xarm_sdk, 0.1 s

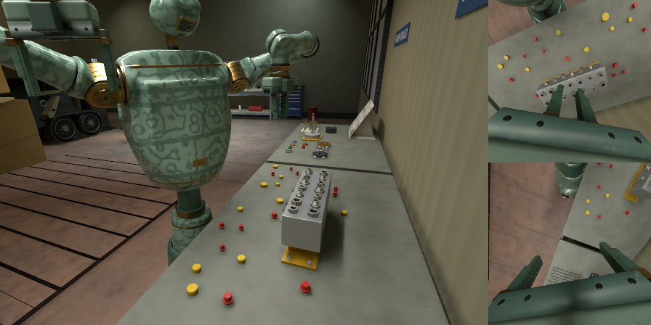R 382 -332 1383, 0 0 -100, 42 91 0, 110. L 315 220 1256, 0 1 -100, 6 100 1, 24. Base. Camera 901 -367 1395, -76 56 -34, 60 80 -4
right.set_servo_cartesian([382.4, -332.4, 1382.7, 179.9, 0.1, 155.0])
right.set_gripper_position(850)
left.set_servo_cartesian([314.6, 220.3, 1256.1, 179.6, -0.3, 176.7])
left.set_gripper_position(188)
base.move(0.0, 0.0, 0.0)

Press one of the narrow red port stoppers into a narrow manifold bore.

right.set_servo_cartesian([382.5, -332.2, 1382.7, 179.9, 0.1, 155.0])
left.set_servo_cartesian([307.9, 189.5, 1212.7, 180.2, -0.5, 175.2])
base.move(0.0, 0.1, 0.0)
